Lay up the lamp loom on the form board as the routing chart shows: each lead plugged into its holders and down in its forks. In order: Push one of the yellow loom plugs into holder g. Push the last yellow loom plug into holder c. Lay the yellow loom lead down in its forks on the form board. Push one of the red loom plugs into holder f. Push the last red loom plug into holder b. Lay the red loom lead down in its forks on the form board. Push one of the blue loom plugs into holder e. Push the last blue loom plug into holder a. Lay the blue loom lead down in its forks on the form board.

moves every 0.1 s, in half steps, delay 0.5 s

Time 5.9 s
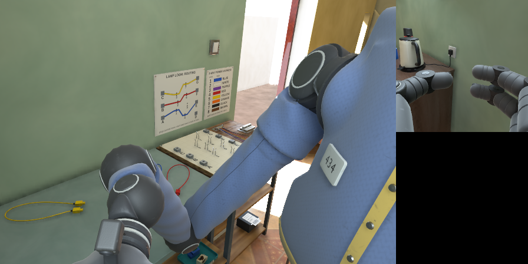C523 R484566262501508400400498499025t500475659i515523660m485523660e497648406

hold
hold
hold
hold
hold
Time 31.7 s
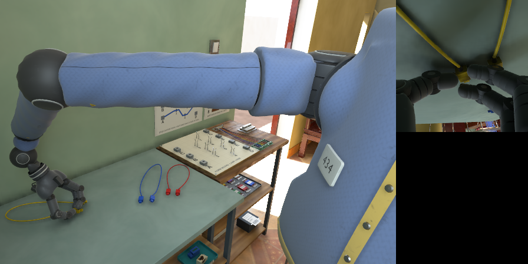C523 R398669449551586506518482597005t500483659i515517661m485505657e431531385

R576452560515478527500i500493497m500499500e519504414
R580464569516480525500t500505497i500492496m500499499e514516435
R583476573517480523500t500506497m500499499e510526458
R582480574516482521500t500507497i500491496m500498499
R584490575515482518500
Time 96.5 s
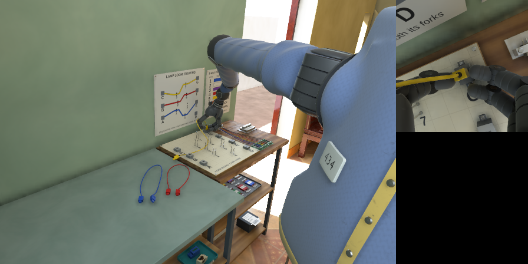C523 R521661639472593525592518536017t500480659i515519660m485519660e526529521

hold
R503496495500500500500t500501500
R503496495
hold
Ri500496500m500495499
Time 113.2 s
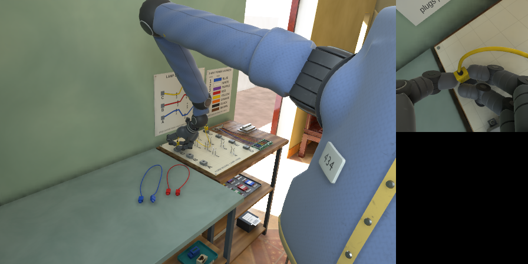C523 R480660573458576549591533525005t500483659i515516660m485505658e470502482

R501500498t500507496i500490495
hold
Rt500505497i500492496
Rt500502499i500497499m500501500
R502498497t500499500i500501500
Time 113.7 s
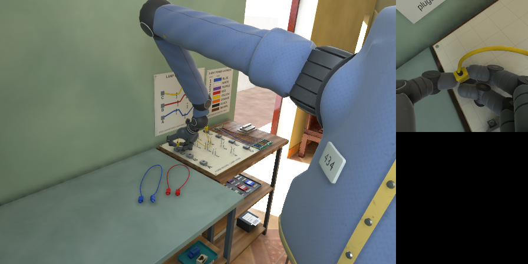C523 R480661572458576549591533525005t500483659i515516660m485505658e470503482

R502496497t500498500i500502500m500503500
R501494498t500497500i500503500m500504500
R501492498497496494500t500496500i500504500m500505500
R502490497493492484500i500504500m500512501e490502490
R502488497490488478500t500499500i500501500m500511502
R501484498488484477500t500501500i500498500
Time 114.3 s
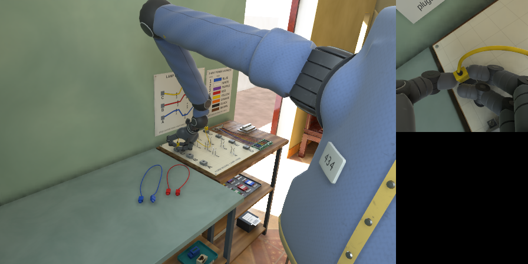C523 R480661572458576549591533525006t500482659i515517660m485504658e470503482

R501484498486484476500
R503482499486484476500
R503484499487484479500
R504486498488486484500
R503490499493492492500
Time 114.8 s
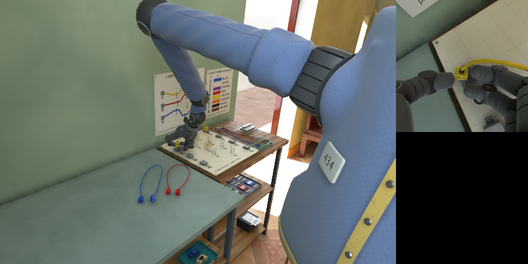C523 R480660572465584542592524530018t500478659i515521660m485516659e466501477

R501494498498498496500
hold
hold
hold
hold
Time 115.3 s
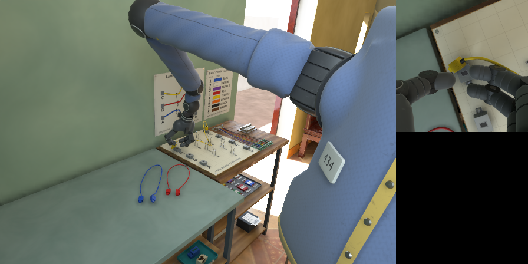C523 R481657572476593528591511540017t500479659i515519660m485518660e463502474

hold
hold
hold
R499496497488516509500t500497500i500503501m500504501
R497494498476532518500i500504501e562478565
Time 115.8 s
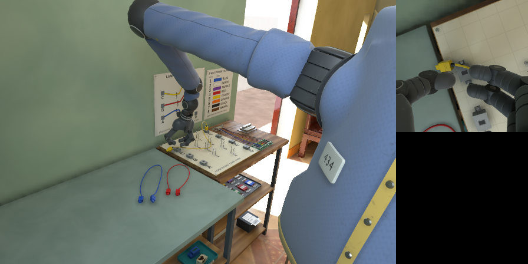C523 R481657572477593527591510540017t500479659i515519660m485518660e463502474

R496494502466542524500i500503500m500504500
R493492500459550527500m500502500
R493492500451556525500
R491492499446560522500
R492494502441562519500
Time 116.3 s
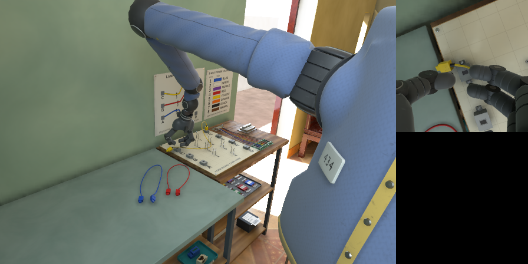C523 R480657571476594525592514536018t500479659i515519660m485519660e465501476

R491494504437560517500e642524598
R494496506436558512500
R494498506434556506500
R493500505436552503500
R494500503440546500500
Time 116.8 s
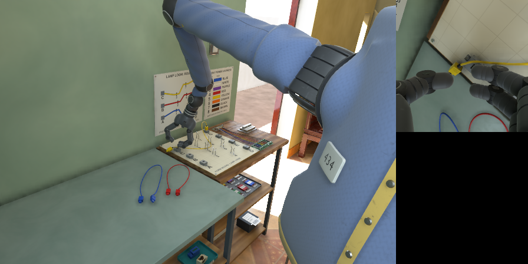C523 R477656571461592500588537471024t500476659i515522660m485522660e496494501

R496500502448536498500
R498502503458528497500
R498506499476516498500
R497508494
R495512493
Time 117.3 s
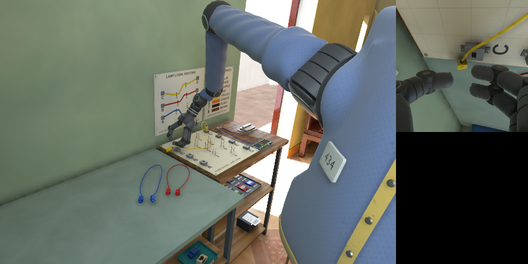C523 R474656572448581473555507417024t500476659i515522660m485522660e528505520

R495516493
R495518493
R495516493
R497514494
R499510495
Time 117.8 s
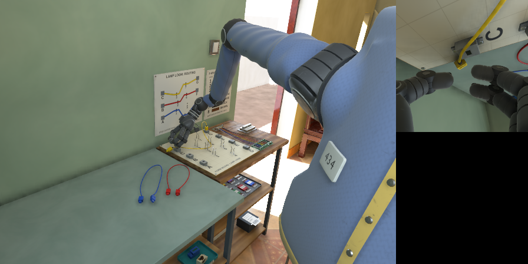C523 R472658573444574462539484409024t500476659i515522660m485522660e538514524

Re527524509
R502498497
hold
hold
hold
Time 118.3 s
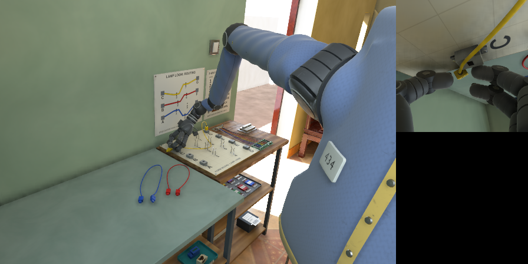C523 R471664571444574462539484409024t500476659i515522660m485522660e541519525

hold
R502494497
hold
hold
hold
R498498492501502498500t500506500i500495500m500495500
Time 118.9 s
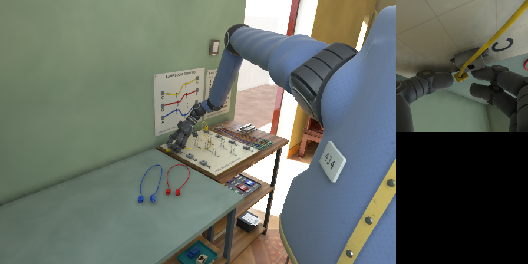C523 R470665571444574463539484409024t500476659i515522660m485522660e542518525

R494502490
Ri500495500m500495500
Rt500503500i500496501m500495500
Rt500498500i500501501m500495500
Rm500495500
Ri500501500m500495500
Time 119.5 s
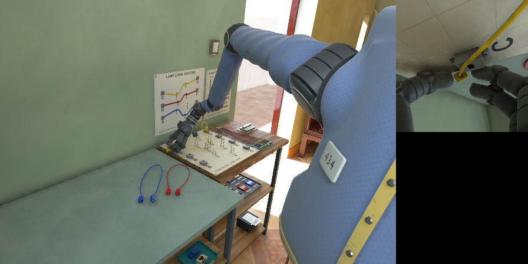C523 R470665571444574463538484409019t500479659i515520660m485520660e541517525

Rm500495500
Rm500495500
Rt500503499i500499500m500499499
Rt500506497i500497499m500498498
Rt500508496i500494498m500497497
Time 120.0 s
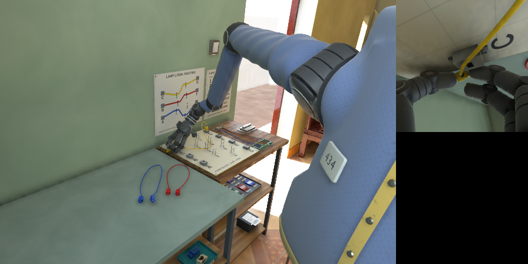C523 R469665570444574463538484409014t500480659i515519660m485513660e541517525

Rt500507497m500496498
Ri500493498
hold
Ri500492498m500498500
Rt500506498
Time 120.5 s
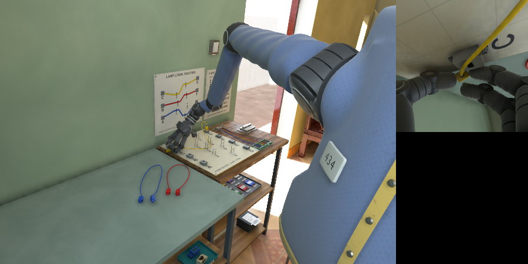C523 R469665570444574463538484409009t500482658i515519659m485508659e541517525

R502496497
R502490497
R502480497502498501500
R503468495509496501500t500504498i500493498m500501501
R504460493517492503500t500502499i500494499m500502502
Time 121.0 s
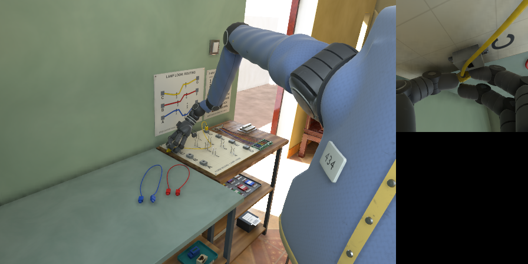C523 R469665570444574463538484409005t500484658i515518659m485504657e541517525

R505462491528484504500i500494498m500502501
R509470492537476503500
R511476493546470504500t500503498
R515480495552468502500
R515482495554466499500t500504498
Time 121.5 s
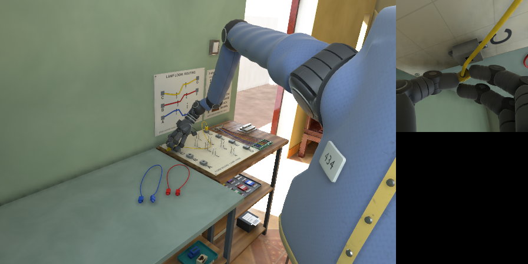C523 R470662570444575465540487409004t500485659i515518660m485503658e538513524

R516484493556464495500i500494498m500499500
R516490493555462492500t500505497i500493497
R516494493553462489500t500506497m500498499
R515500495550462485500i500492497m500498499
R515504495549462482500t500507496i500491496
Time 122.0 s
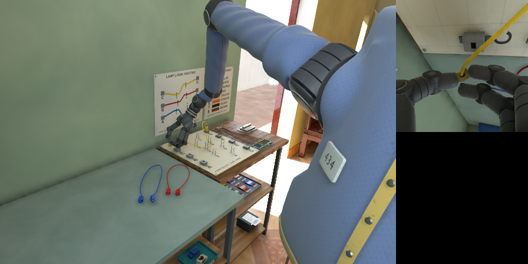C523 R472655570449584485561524425005t500484659i515518660m485505659e513492511

R516506493549462479500
R514506492548462477500t500508496m500498499e414528437
R514506492547462474500e414534432
R515506495544462472500e414542428
R512504495535470474500e431542440
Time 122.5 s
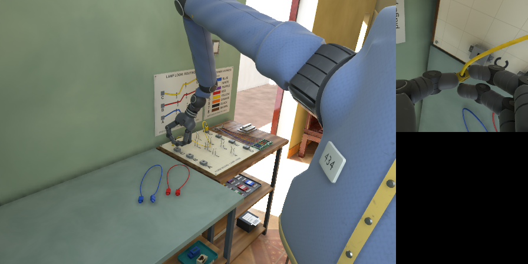C523 R476654569458590511585543470004t500484659i515518660m485503658e489488494

R509502496524480482500
R506500497512492491500t500506496m500501500
Rt500505497i500491497m500501501
Rt500503499i500493498m500503502
Rt500503498i500493497
